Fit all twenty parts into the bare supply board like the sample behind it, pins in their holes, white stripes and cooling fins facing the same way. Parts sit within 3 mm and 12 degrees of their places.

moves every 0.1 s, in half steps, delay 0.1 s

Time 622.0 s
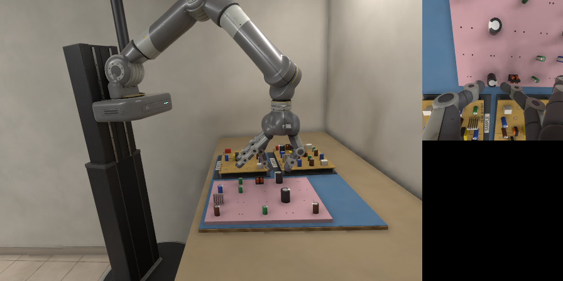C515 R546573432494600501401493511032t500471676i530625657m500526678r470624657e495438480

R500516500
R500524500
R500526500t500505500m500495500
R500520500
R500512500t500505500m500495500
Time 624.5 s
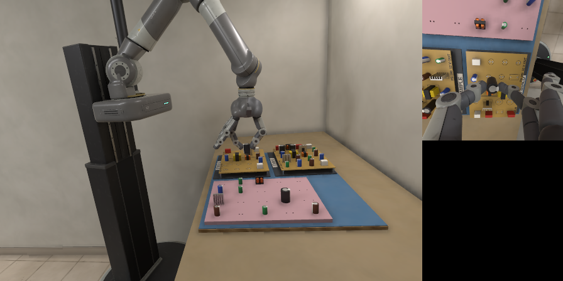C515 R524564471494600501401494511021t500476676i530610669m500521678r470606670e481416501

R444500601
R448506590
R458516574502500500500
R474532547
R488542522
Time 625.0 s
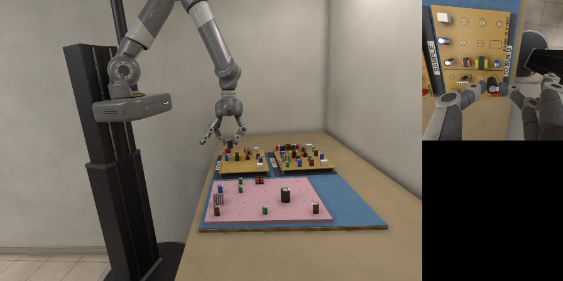C515 R511567496494600501401494511021t500476676i530610669m500521678r470606670e472410513

R497536509
R500522502
R500510498500500500500
R500502498
hold
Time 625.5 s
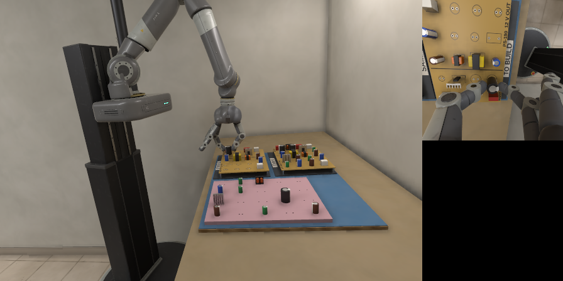C515 R510574497494600501401494511021t500476676i530610669m500521678r470606670e478414514

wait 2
R498502500
R498506500
R498508500
R500508500
hold
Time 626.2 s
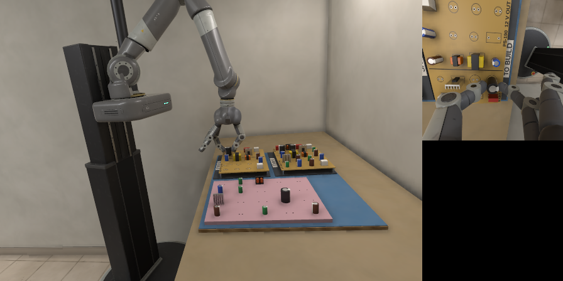C515 R510575497494600501401494511021t500476676i530610669m500521678r470606670e478415514

hold
hold
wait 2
R498504500
R498506500t500502499i500503498m500496498
R500504500t500501500i500501499m500499500
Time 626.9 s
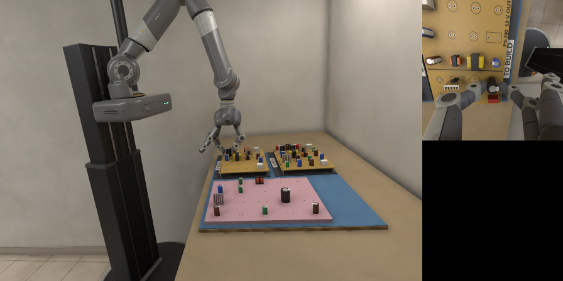C515 R510576497494600501401494511021t500476676i530610669m500521678r470606670e479416513

Rt500499500i500501500m500501500
R500500500t500498500m500502500
Rt500496500m500503500
Ri500499501m500503500
Rt500498500i500503498m500503500r500504497
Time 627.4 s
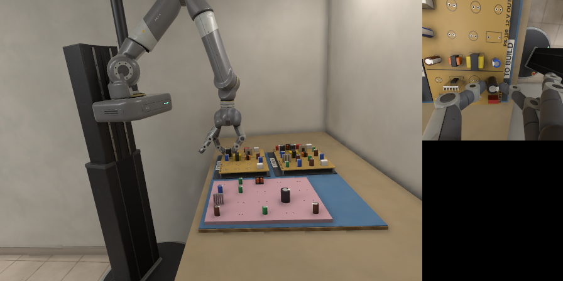C515 R510576497494600501401494511027t500473676i530610669m500523678r470606670e479416513

Ri500508494r500511493
Ri500511491r500513492
Ri500510492r500511492
R500498500i500505496r500508494
R500488500i500505496r500505495
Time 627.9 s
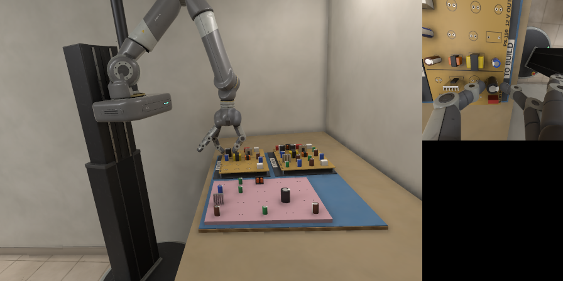C515 R510576497494600501401494511031t500472676i530619662m500526678r470620661e479416513

R500478500i500504496r500504497
R500468498
R499466494t500496500i500504496m500504500e473478497
R496478476
R492492453m500503500
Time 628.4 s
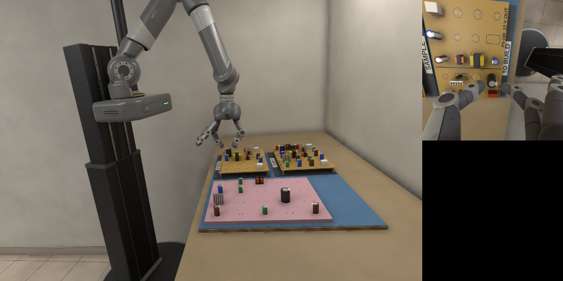C515 R510569496494600501401494511034t500471676i530621661m500528678r470625657e474412514

R488500421
R486502395
R482500381
R481500377
R481500379
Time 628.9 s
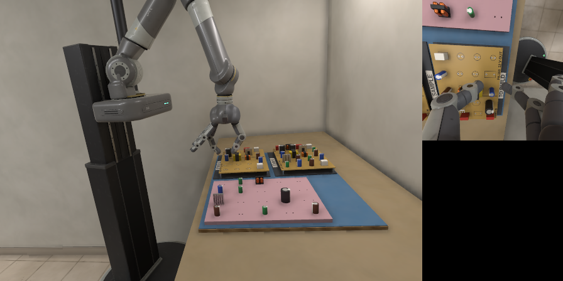C515 R506569471494600502401494511038t500468676i530621660m500529678r470625657e475412500

R483500379e502510427
R483500379e500514427
R481500377e500518431
R481500377i500505496e501520433
R483500379498500500500e499522433
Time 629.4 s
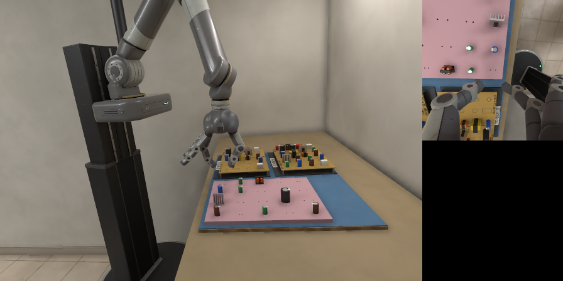C515 R501569437494600502401493511038t500468676i530621660m500529678r470625657e476415480

R484500383i500503497
R485500389
R487500411
R490502441
R495510470
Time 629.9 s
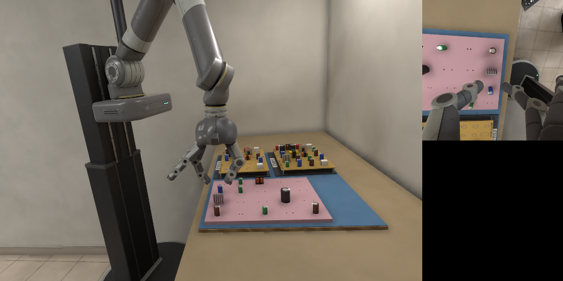C515 R497569409493600501401493511038t500468676i530625657m500529678r470625657e475422463

R500518490
R502518500
R500514502
hold
hold
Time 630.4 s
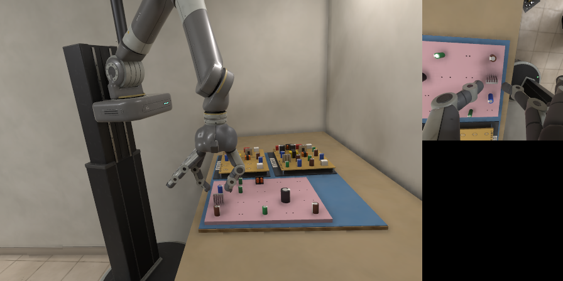C515 R496573406493600501401493511038t500468676i530625656m500529678r470625657e476425460

hold
R500508500
R500518500
R500528500
R500532500t500505500m500495500
